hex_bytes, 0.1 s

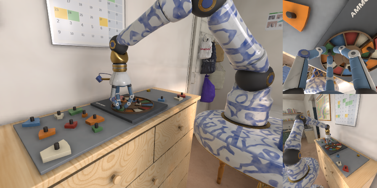R -86 216 596, 1 100 1, 54 -1 84, 23, tips 0 -20 146, 16 9 146, -17 10 147. Base. Camera 266, 0 27 96, 100 -2 0

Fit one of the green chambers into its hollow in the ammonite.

7EE8277A5800800800CF0800800800800800800800800800800800800
